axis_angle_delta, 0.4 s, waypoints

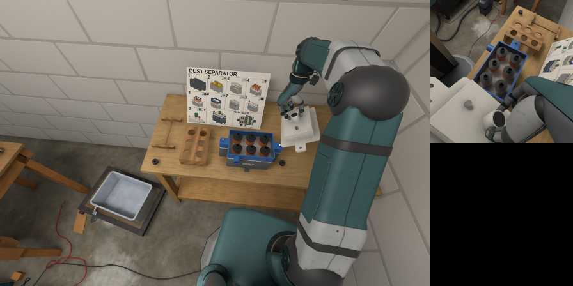R 556 64 278, -15 -64 -76, -18 77 -61, 15, tips 15 25 124, 16 67 125, 7 45 63. Base. Head 21 58. Camera 5 197 826, 49 19 -85, 35 -94 0

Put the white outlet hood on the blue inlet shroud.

position: -1.2 0.5 0.3; rotation: 0.03 0.65 0.76 5.9; gripper: 0.1; thumb: 0.1 1.2 -0.4; index: 0.2 -1.4 -0.4; middle: 0.0 0.0 0.0
base: 0.0 0.0 0.0
